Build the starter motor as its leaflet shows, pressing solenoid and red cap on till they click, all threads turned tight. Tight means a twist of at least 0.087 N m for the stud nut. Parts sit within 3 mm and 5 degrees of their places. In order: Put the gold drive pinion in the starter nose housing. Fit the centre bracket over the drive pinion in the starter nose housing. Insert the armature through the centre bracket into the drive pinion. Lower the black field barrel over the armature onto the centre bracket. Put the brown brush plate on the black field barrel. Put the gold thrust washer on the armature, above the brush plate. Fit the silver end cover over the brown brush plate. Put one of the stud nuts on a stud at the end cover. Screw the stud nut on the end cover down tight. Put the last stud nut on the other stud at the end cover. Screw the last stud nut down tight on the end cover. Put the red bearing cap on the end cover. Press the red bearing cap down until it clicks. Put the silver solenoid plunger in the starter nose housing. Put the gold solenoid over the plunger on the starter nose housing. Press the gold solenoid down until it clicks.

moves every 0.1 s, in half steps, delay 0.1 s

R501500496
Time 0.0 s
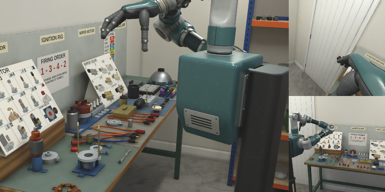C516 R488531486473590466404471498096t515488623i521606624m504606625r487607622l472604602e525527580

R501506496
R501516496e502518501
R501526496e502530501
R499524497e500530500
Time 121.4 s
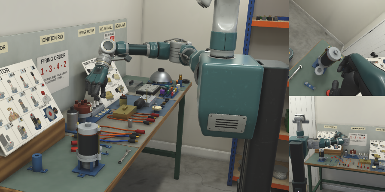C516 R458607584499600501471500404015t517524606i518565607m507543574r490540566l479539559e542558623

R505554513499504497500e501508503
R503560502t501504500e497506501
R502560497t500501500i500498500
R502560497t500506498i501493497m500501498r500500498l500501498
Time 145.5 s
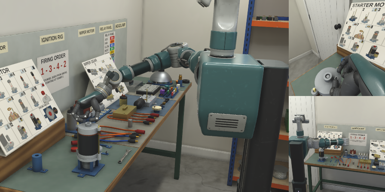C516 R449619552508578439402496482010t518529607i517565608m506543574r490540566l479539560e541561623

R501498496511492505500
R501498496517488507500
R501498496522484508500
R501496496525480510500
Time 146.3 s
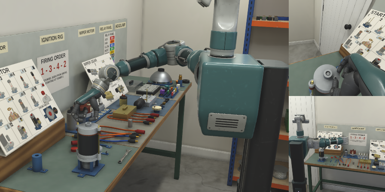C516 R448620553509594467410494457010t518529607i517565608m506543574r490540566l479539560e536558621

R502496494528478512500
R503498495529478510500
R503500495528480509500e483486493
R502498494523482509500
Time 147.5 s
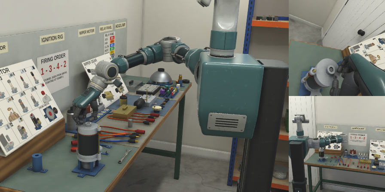C516 R448620553499600500424499435010t518529607i517565608m506543574r490540566l479539560e531555619

R501502496
R499502497501502498500
hold
hold
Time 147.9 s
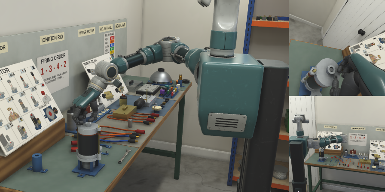C516 R448621553500600500424500436010t518529607i517565608m506543574r490540566l479539560e530555619

hold
Rt500505500i501495500
R502500497
Ri501495500
Ri500495500
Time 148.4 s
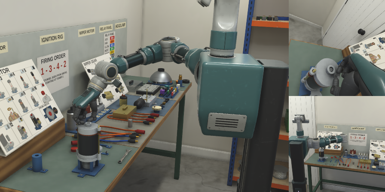C516 R448621553500600500424500436003t518534607i518560608m506543574r490540566l479539560e530555619

Rt500501500i500495500
Rt500501500i500495500
Rt500503500i501495500
Rt500500499i500499499
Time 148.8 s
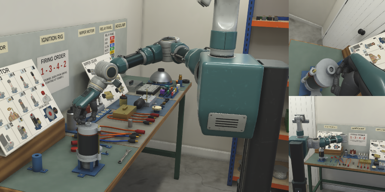C516 R448621553500600500424500436000t517535607i519556609m506543574r490540566l479539560e530555619

Rt501502497i501497497m500500498r500501498l500500498
Rm500500497r500500497
Rt501504498i501496498m500500497r500500497l501500497
Rt500504499m500500497r500500497
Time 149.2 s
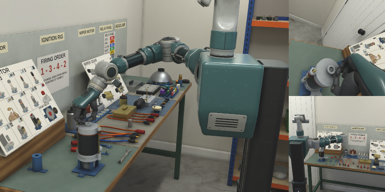C516 R448621553500600500424500436000t518535605i519555607m506543571r490540564l479539558e530555619

Rm500500497r500500497l501501497
Rm500500497r500500497
hold
R502494497500496500500i500495498m500500497r500500497l500500498
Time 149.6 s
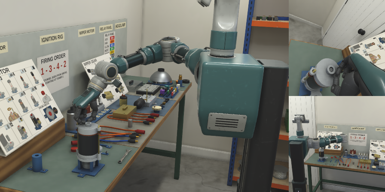C516 R448621553500600500424500436000t518535606i519555608m506543568r490540560l479540555e530555619

R499482497500492500500
R498478496499480502500t500505498m500500497l500500498
R496486492500462500500m500501497r499501498l500501498
R493496493500450500500
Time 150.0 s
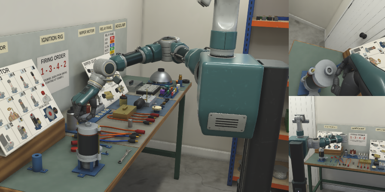C516 R448618553500600500434500425000t517535606i519555608m507544564r490540558l479540552e529555619

R490498493500446500500
R493498493500444500500m500501499r500502499l500501499e464508482
R494498491500444500500e460504480
R493498493500444500500
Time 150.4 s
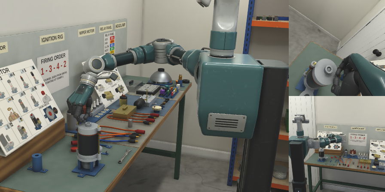C516 R445618552501600501468501405000t517535606i519555608m507545563r490542556l478542551e521557615

R491498492500444500500
R491498492500444500500
R493498493500444500500
R492498494502444501500e450504463
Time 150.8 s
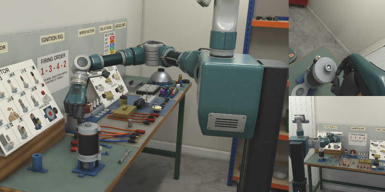C516 R443618551501600501509501400000t517535606i519555608m507545562r490542556l478542551e511560609

R492498494502444501500e452500460
R493498493500446500500e453500458
R495498494500448500500
R496500495500458500500
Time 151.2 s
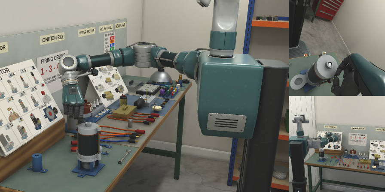C516 R441618550501600501546501411000t517535606i519555608m507545562r490542556l478542551e501560600

R496502495500470500500
R499504497500482500500
R501500498502492501500
hold
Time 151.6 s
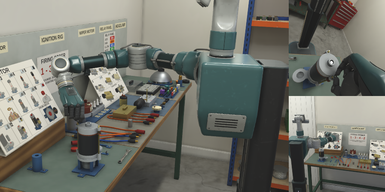C516 R441618550500600501560500420000t517535606i519555608m507545562r490542556l478542551e498560597

R502498497
hold
hold
R503500495501500498500
hold
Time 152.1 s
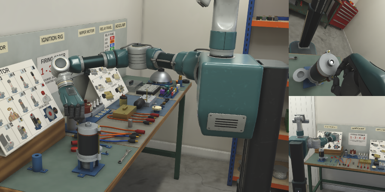C516 R441618550501600502560501420000t517535606i519555608m507545562r490542556l478542551e498560596

R503500495
hold
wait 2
R502500497
R502502497
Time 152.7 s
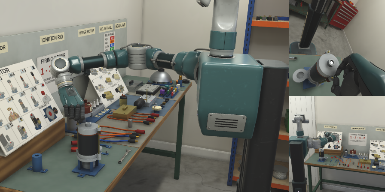C516 R441618549501600502560501420000t517535606i519555608m507545562r490542556l478542551e498560596

R502504497
R502506497
R502508497
R504506498
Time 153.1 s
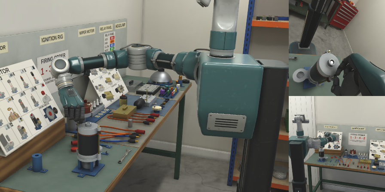C516 R441620549501600502560501420000t517535606i519555608m507545562r490542556l478542551e497561596

R502498497t501505498
hold
Rr500501500
hold
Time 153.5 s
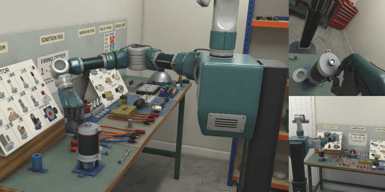C516 R441620549501600502560501420000t518535607i519554608m507545562r490543556l478542551e497561596

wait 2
R504500498i501497498
R504502498501504503500t501503499i500498499m500499502r500499501l500499501
R504504498501530503500m500499503r500499502l501499502
R503502499499558502500m500499504r500499503l501499503
R502502501500572500500
R502502501500576500500t501504498m500500501l500500501e553498546
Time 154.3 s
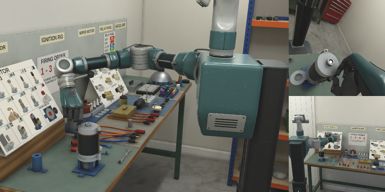C516 R440620549500600501536501407000t517534607i519554608m507544566r490542559l479541553e504562603

R503502499500578500500t502505498i501497498m500500499r500500499l500500499
R503502499500578500500m500501498e552486541
R503502499499578502500i501496498m500501498r500501498l500501498
R503502499499578502500m500501498
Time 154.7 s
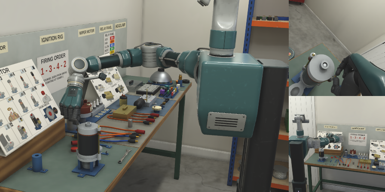C516 R440620550500600501482501402000t518534606i519555608m507544565r490542558l478541553e515559612

R503502499500576500500r499501498
R504502501500576500500e530474516
R504502501500574500500
R506502499500572500500
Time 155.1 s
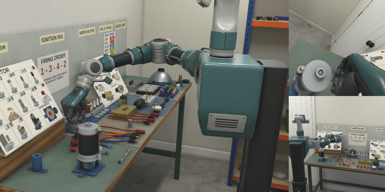C516 R440620551500600501433501426000t518535606i519555608m507545563r490543556l478542551e522554615

R506504499500572500500e509496504
R506504499500574500500
R505502496499552502500
R503502495501524503500
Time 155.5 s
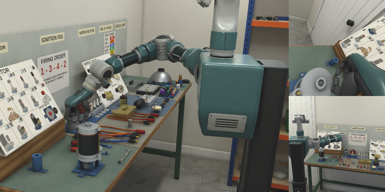C516 R440619552500600500405500467000t518535606i519555608m507545563r490543556l478542551e523553616

hold
hold
R502502494t501504498i500497498m500500499
R503502492500498500500t500502499i500499499
R503500492500494500500t500499500i500501500m500500501
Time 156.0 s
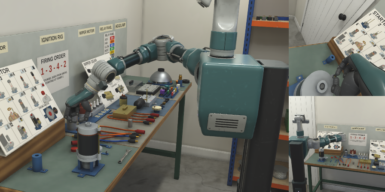C516 R440619552499600500404499472000t517535606i519555608m507545563r490543556l478542551e523553616

R503500492500484500500m500500501
R502500494501464498500t501497500i500502500
R501500496501444498500t501497500i500503500
R499498497500434500500t500496500i499505500m500500501r500500501l500500501
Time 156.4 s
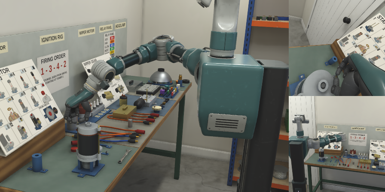C516 R441620551500600500411500455003t518533606i519556608m507545564r490543556l478542551e523553616

R501498496499430502500t500499500i499505500m500499505r500499502
R502498494499428502500i499504500m500498507r500498506l501498505e486540495
R502498494500424500500m500499507r500499504l501499504
R503500495500412500500t500501500m500500505l500499502
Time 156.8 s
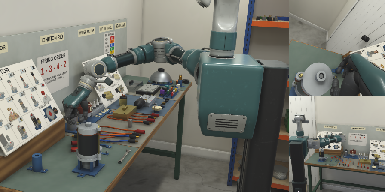C516 R440620550500600500443500417007t518531606i518562608m507543569r490541560l478540555e520559614

R505498493500402500500r500500502l501498503e443538463
R506500492500396500500m500500502e435534453
R505500493500396500500r500500502e428516443
R506500495500396500500r500500502l500500501e423504435
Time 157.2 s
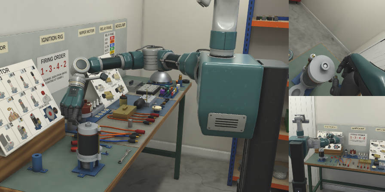C516 R441620550500600501510501401007t518531606i518563608m507543573r490541563l479538558e507565605

R505500496502404501500r500500502l500501501e430496435
R505500496502442501500
R504500498503478499500r500499501l500501501
hold
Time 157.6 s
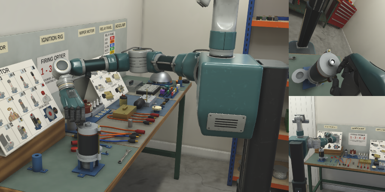C516 R441620549500600501560500420007t518531606i518563608m507543574r490541565l479539559e498565597

Rr500499501
hold
hold
hold
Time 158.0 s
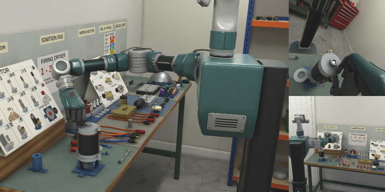C516 R441621550500600502560501420007t518531606i518563608m507543574r490540566l478539560e498564597

R501500498
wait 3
Rt500505500i501495500
hold
Rt500501500i501495500
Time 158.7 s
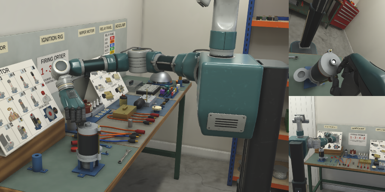C516 R441621550500600502560501420004t518533606i518560608m507543574r490540566l478539560e498565597

R502498497t500498500i500495500
Ri500495500
Ri500495500
Rt500503499i500498499
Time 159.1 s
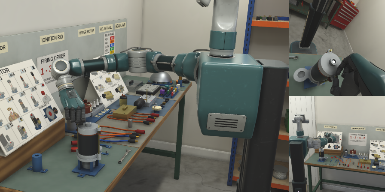C516 R441621549500600502560501420002t517532607i519555608m507543574r490540566l478539560e498564597

Rt501507497i501495496m500500498r500501498l501500498
Rt501511495i502492494m500500497r500500497
Ri502490493m500500497l501500497
R501500498499528502500t501509496i502490494m500500497r500500497
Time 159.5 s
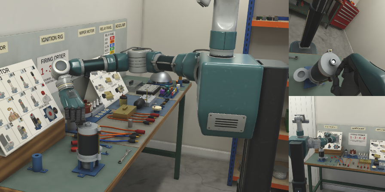C516 R441621550500600502560501420000t518534606i520555608m507543571r490540564l479539558e498564596

R499500497499570502500t500507497i500491495m500500497r500500497l501500497e546500546
R501498498500598500500t500508497m500500497r500500497
R500498500500606500500i499491494m500500497r500500497l500500498e568488559
R498498499499606502500t502509496i502490494m500500497r500501497l500500498
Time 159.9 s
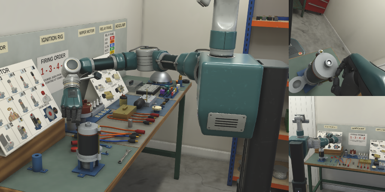C516 R441621550501600501503501400000t517535606i519554608m507544567r490540560l479539555e510563608

R498498499499604502500t502510495i503489493m500500497l500500498
R498498499499596502500m500500497r500501498l500501498e554474535
R498498499499584502500i502490493m500501498r500501498
R501498498499576502500l500501499e527470514
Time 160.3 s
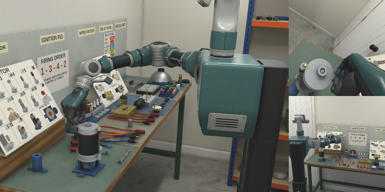C516 R440620551500600501439500421000t518535606i519554608m507544564r490541557l479540552e521558615

R501498498500574500500
R502500497500572500500m500501499r500501499l500501499e508494503
R502500497500570500500
R501498498500554500500e499532502
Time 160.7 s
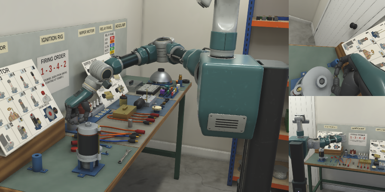C516 R440620551499600500408499461000t517535606i522554608m507545563r490542556l478541551e524556616

R499498497500528500500
hold
hold
R502498497
